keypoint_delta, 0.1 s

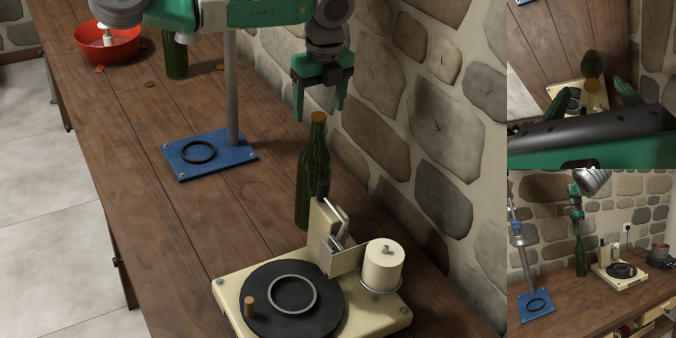R 125 624 927, 0 100 0, 91 0 41, 80. Base. Camera 935, 0 64 77, 100 0 0

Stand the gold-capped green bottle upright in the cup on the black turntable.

R500535499500500500500500500 B500500500
